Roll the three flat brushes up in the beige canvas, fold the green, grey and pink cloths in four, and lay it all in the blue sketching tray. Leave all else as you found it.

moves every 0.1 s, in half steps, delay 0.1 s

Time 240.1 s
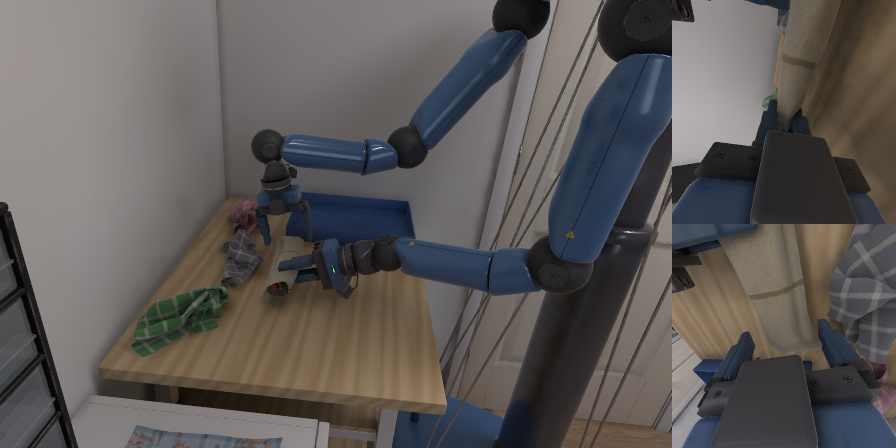C527 R481629485522597498403522509092e547570501 L480631454405531508531595497020e598588405

R510534499500500492500
R508526500498500494500
R506518498
R504508499499500498500
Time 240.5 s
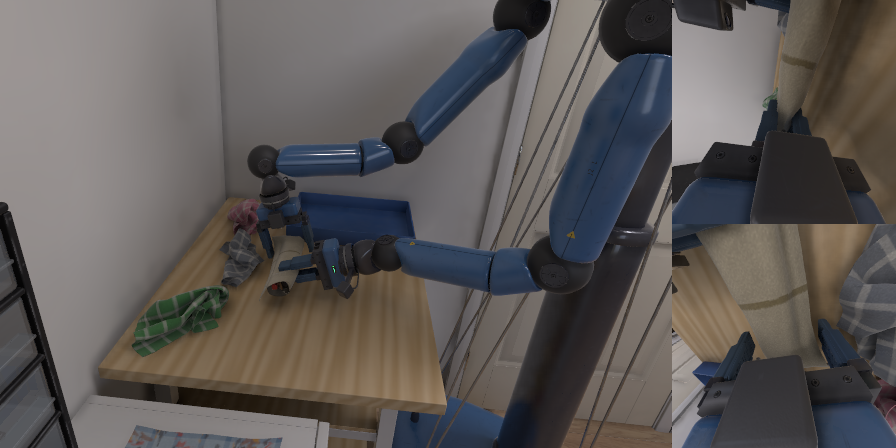C527 R483636485528596497405528509092e544568501 L480630454405531508531595497020e598588405

R502502499
hold
R500498500501500502497
hold
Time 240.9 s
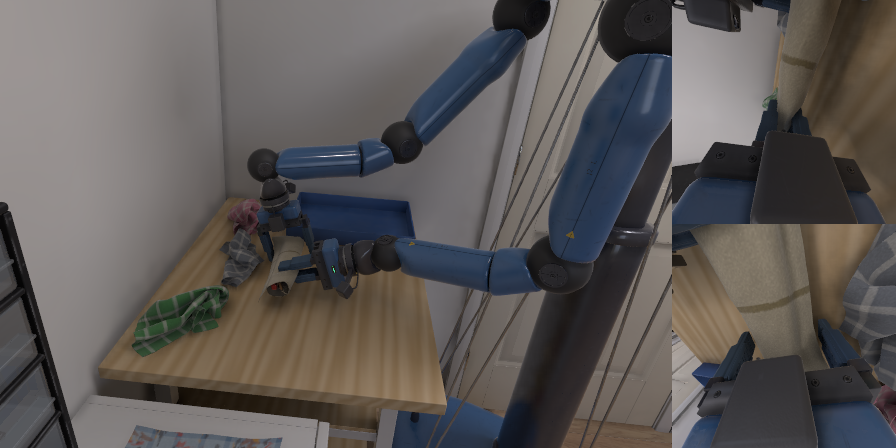C527 R484638484529596497405529509092e544568501 L480631454405531508531595497020e598588405

hold
R500500500500500500497
hold
R500500500500500500497
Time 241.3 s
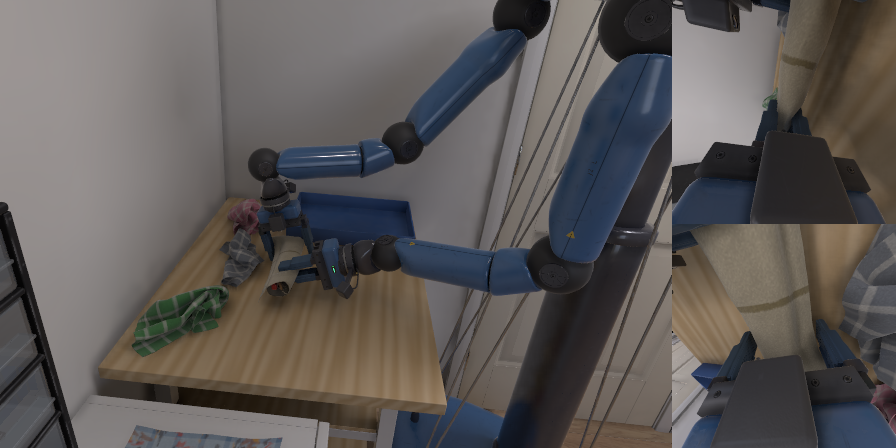C527 R484638484528596497405529509086e545568501 L480631454405531508531595497020e598588405

hold
hold
R502498499500500500497
hold
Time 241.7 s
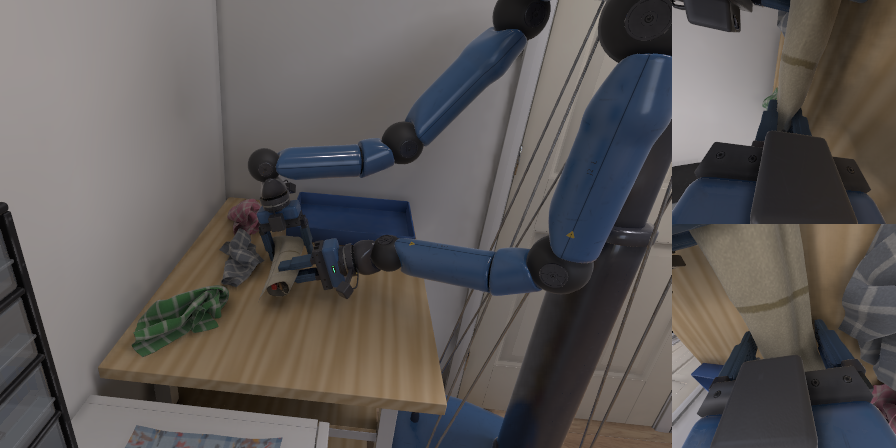C527 R484638484528596497405529509083e544568501 L480631454405531508531595497020e598588405

R500500500500500500497
hold
R500500500500500500497
hold
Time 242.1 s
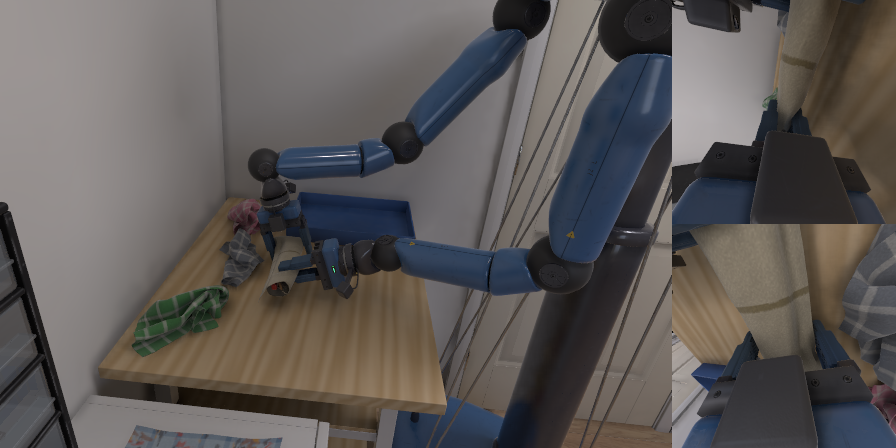C527 R484638484529596497405529509077e544568501 L480631454405531508531595497020e598588405

R500498500500500500497
hold
R500498500500500500497
hold
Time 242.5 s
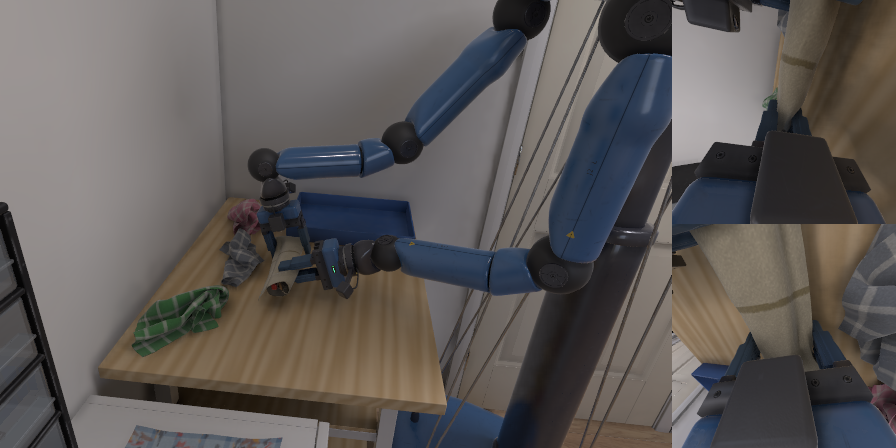C527 R484638484529596497405529509071e544568501 L480631454405531508531595497020e598588405

R502500499500500500497
hold
R500500500500500500497
hold
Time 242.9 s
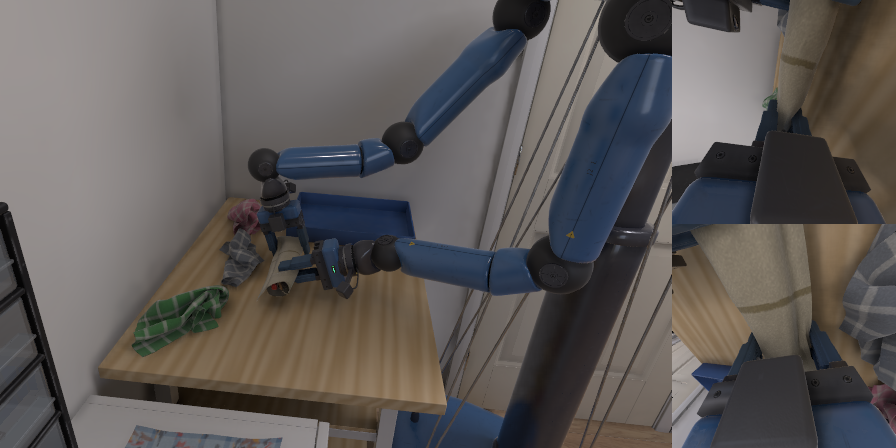C527 R484638484529596497405529509065e545568501 L480631454405531508531595497020e598588405

R500498500500500500497
hold
hold
hold
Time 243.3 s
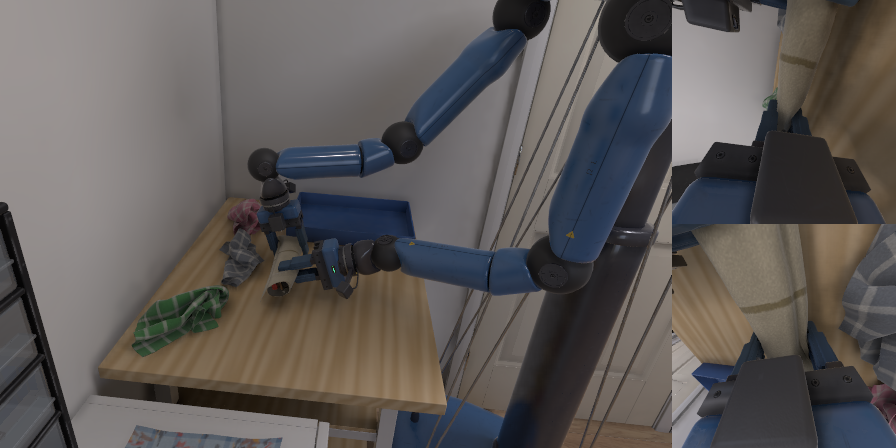C527 R484638484529596497405529509060e544568501 L480631454405531508531595497020e598588405

R500500500500500500497
hold
R500500500500500500497
hold
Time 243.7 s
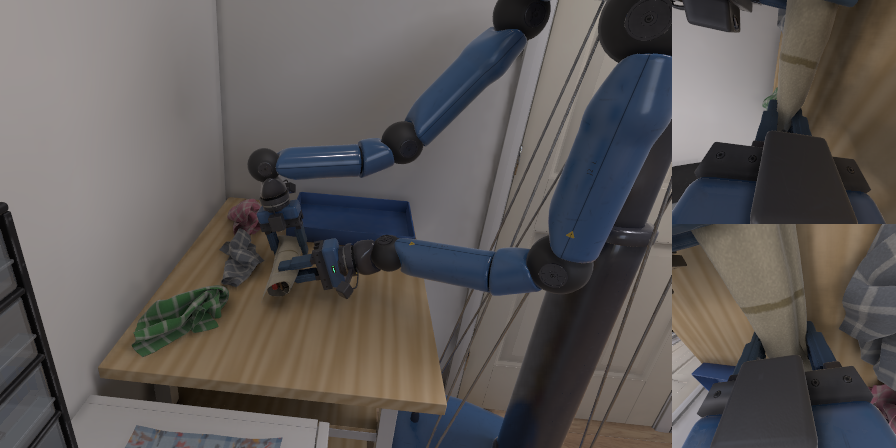C527 R484638484529596497405529509057e544568501 L480631454405531508531595497020e598588405

R500498500500500500497
hold
hold
R500500500500500500497
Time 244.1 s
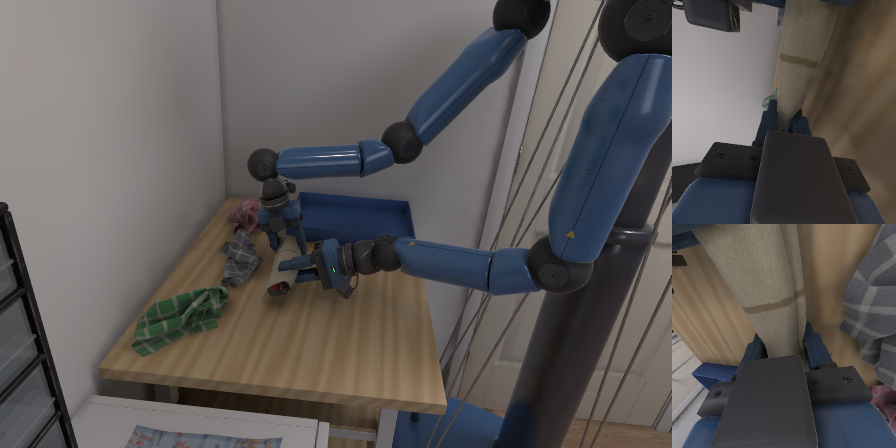C527 R484638484529596497405529509051e544568501 L480631454405531508531595497020e598588405

hold
R500500500500500500497
hold
R500500500500502500497
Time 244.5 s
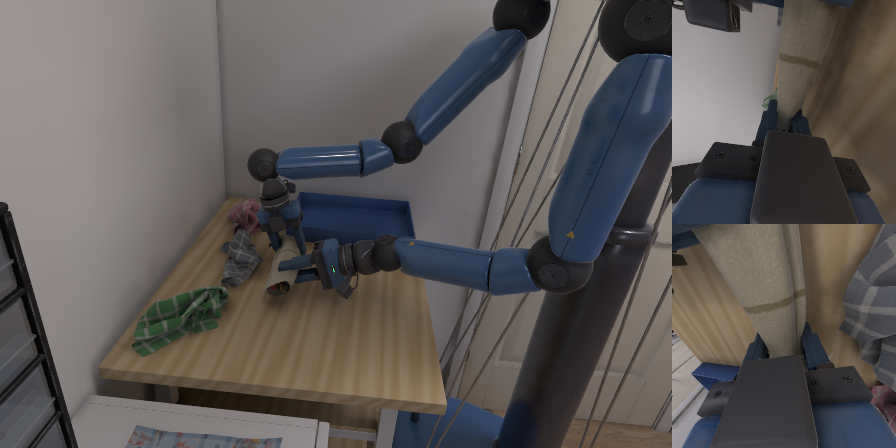C527 R484638484529596497405529509047e544568501 L480631454405531508531595497020e598588405

hold
R500500500501502502497
hold
hold
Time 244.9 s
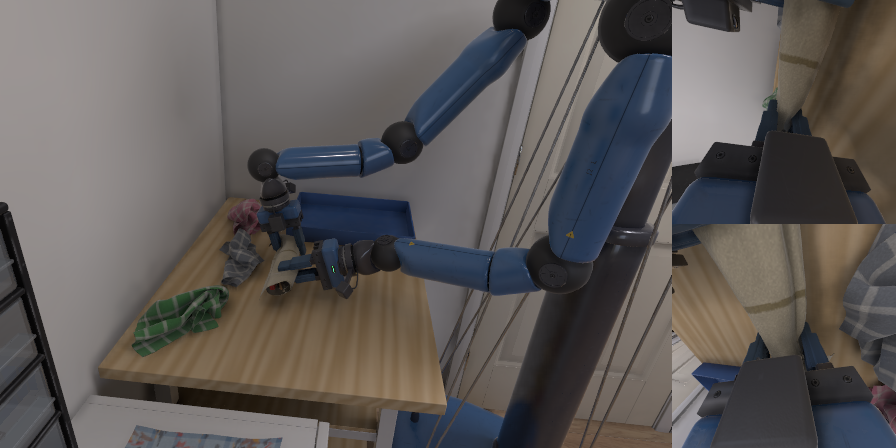C527 R484638484529596497405529509045e544568501 L480631454405531508531595497021e598588405

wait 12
R500500500500500500497
hold
hold
hold
hold
hold
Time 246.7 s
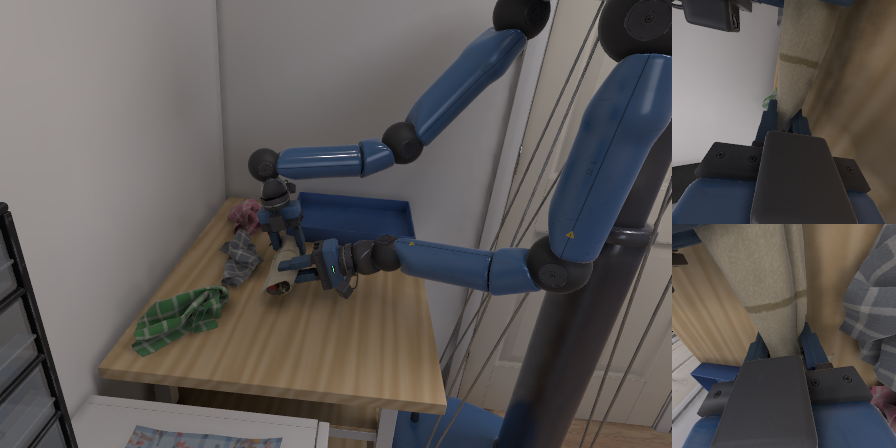C527 R484638484529596497405529508045e545568501 L480631454405531508531595497021e598588405

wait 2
R500506500 L502504499
R498512501 L502512499501500498500
R498514501 L502514499501500496500
R500512500 L502512499501500496500
L504506499499500496500
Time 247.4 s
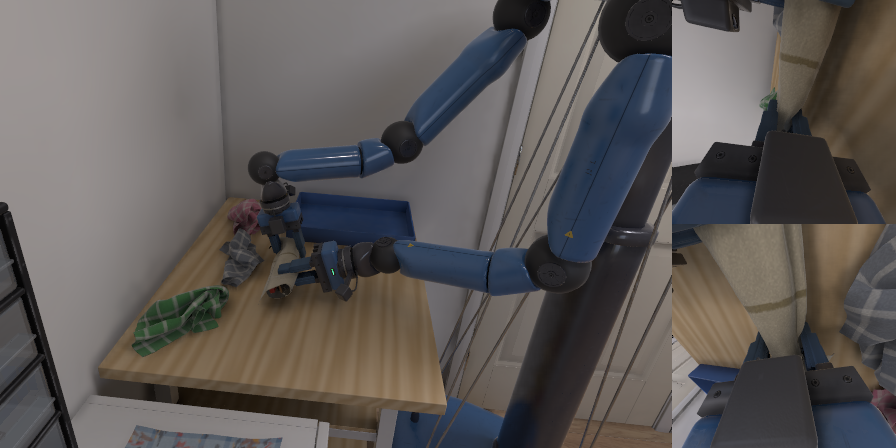C527 R484640484529596497405529508045e544568501 L480633454406533508533594497021e597588405

L504502499499500498510
R500500500502502499497 L502498499500500500507
hold
R500498500500502500497
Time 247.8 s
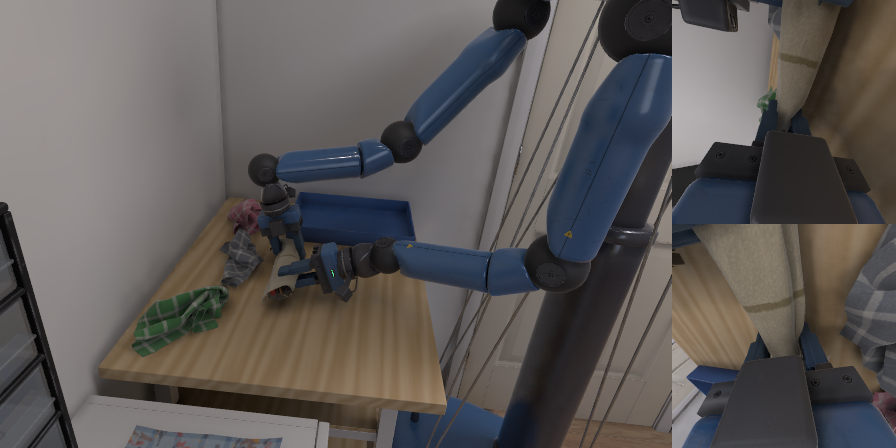C527 R484641484529596497405529509043e544567500 L480634454406534508534594496025e597588405

hold
R501500502500500500497
L500500500502500499508
R500498500500500500497
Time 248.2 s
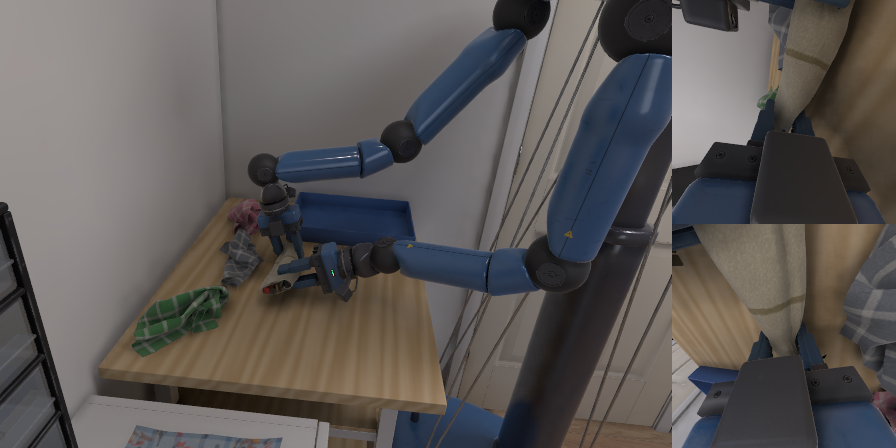C527 R484641485529596497405529509038e544567500 L480634454406534508534594496028e597588405

L502498499500500500500
R500500500500500500497
hold
R502500499500500500497
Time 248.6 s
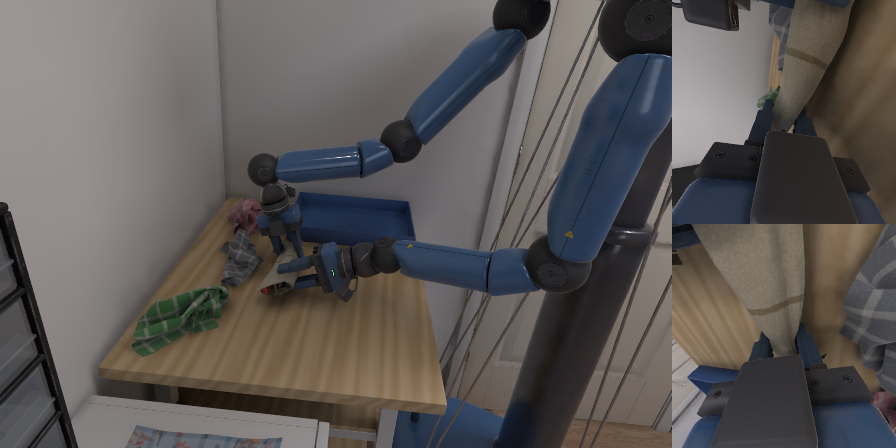C527 R484641485529596497405529509035e543567500 L480634454406534508534594497036e597588405

L500500500500500500508
R502498499500500500497
R500498500 L502498501
R500500500500502500497 L512494499
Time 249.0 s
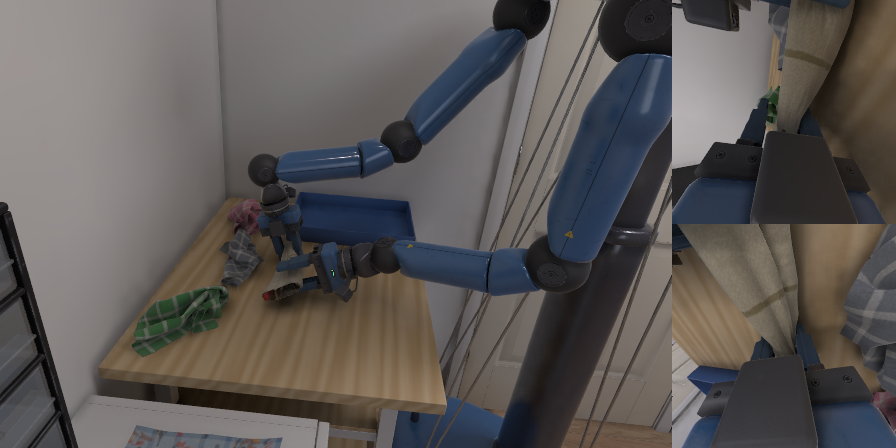C527 R484641485529596497405529509032e544567500 L480634454406534508534594497044e597588405

L524490498500500500503
R500498500500500500497 L537484499499500498500
L543482499499500496500
R500498500500500500497 L538484496499500496500
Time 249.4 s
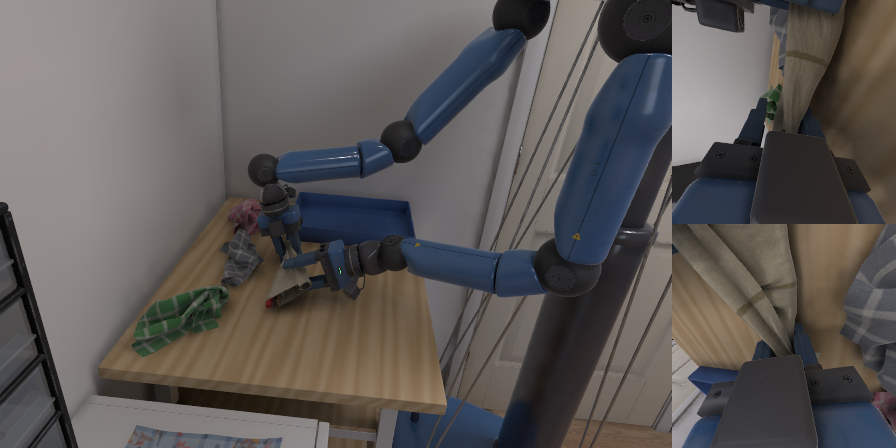C527 R484641485529596497405529509029e544567500 L485632453407535508535594496047e601588402

L530488494501500496500
R500500500500500500497 L515494488502502493500
L504498482504504493500
R502502499500500500497 L501502471508506490500
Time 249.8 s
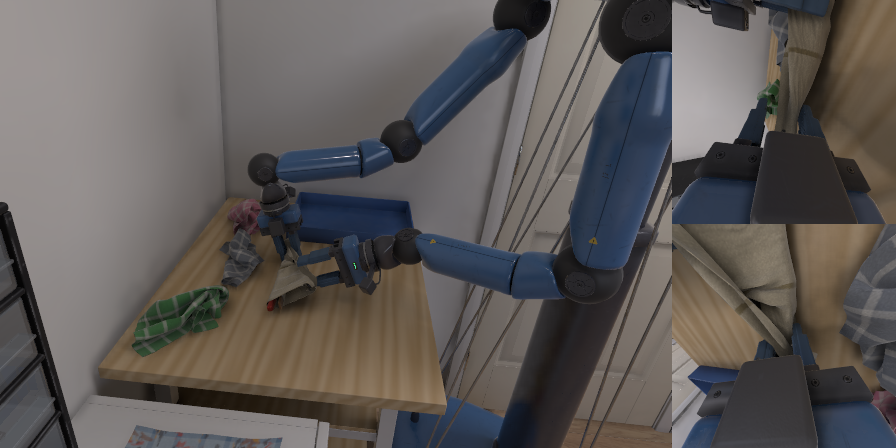C527 R484640485529596497405529509025e543567500 L492629452408539509539592497047e606588398

R502500499 L502502460510508485500
R500500500500500500497 L503500456512508482500
L503500456512508482500
R500500500500500500497 L503502456512510482500
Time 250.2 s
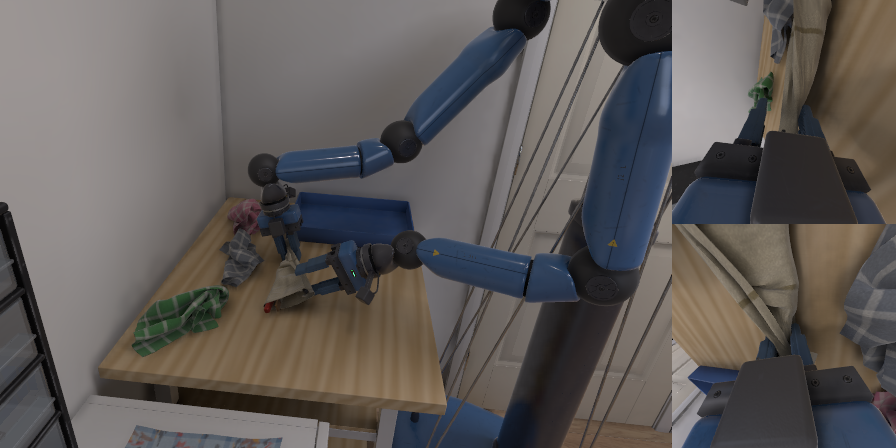C527 R484641485529596497405529509021e544567500 L492630444414548517548587501047e612587397

L501502456514510482500
R500500500500500500497 L501502458515510479500
L504502460515512478500
R500500500500500500497 L504500462515514478500
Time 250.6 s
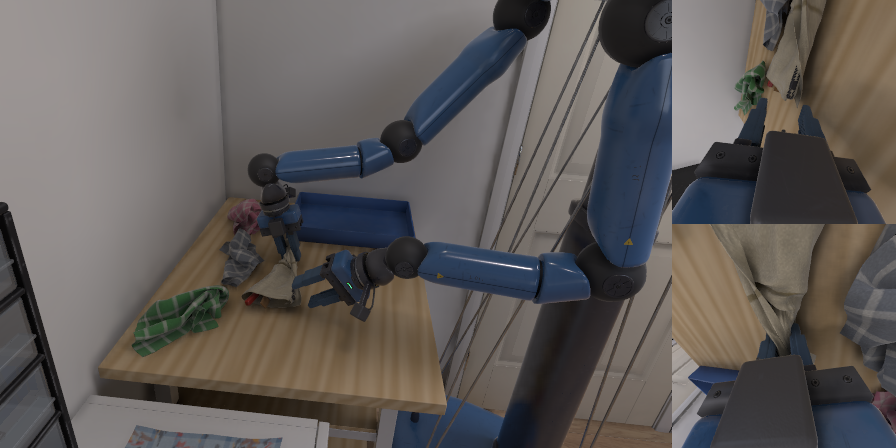C527 R484641485529596497405529510018e544567500 L493630434423557528561579506047e615587400

L505502470517514479500
R500498500500500500497 L503502481515512479500
L499502488512510476500
L496504493509510473500
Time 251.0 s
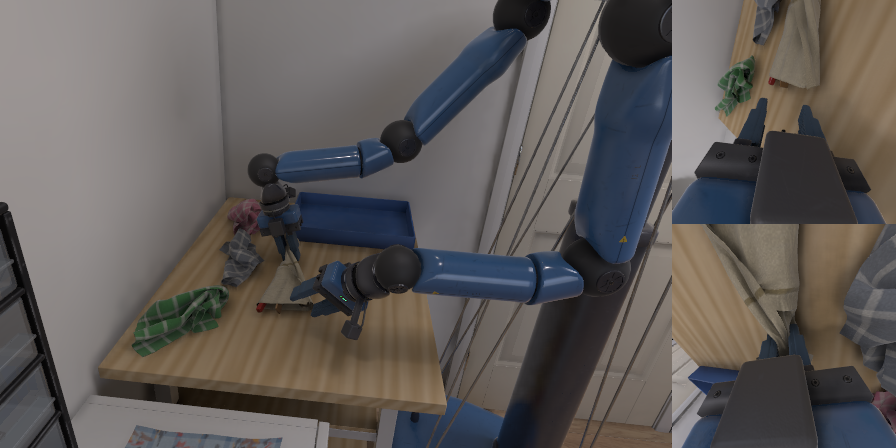C527 R484641485529596497405529510017e543567500 L494630427436564543573567508047e611587403

L488506495509512471500
L482506496509512471500
L476506496511512470500
L474508496510512468500
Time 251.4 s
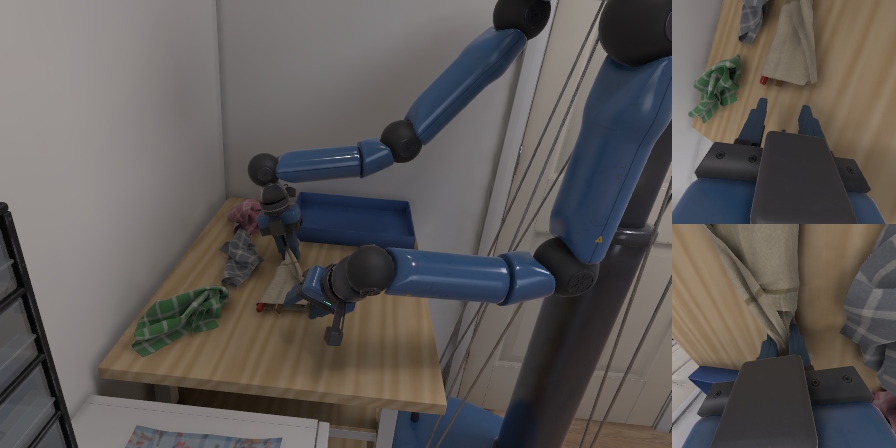C527 R484641485529596497405529509017e544567500 L491631426455572553586550506047e597588403

L470506495510512468500
L468506496508512469500
L467506498509512471500
L467506498509510473500
